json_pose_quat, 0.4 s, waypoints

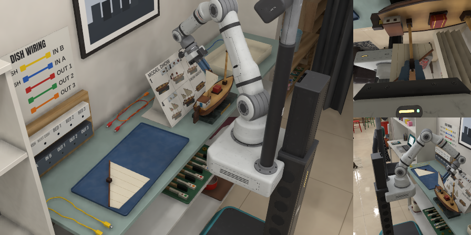R 394 -216 262, -71 0 -70, 0 -100 0, 13. Base. Camera -425 1306 1224, 45 -68 -58, -83 -55 0
{"arm": {"position": [0.394, -0.216, 0.262], "rotation": [0.000, -0.923, 0.002, 0.385], "gripper": 0.013}, "base": [0.000, 0.000, 0.000]}

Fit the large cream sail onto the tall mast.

{"arm": {"rotation": [0.000, -0.923, 0.002, 0.384], "gripper": 0.028}}
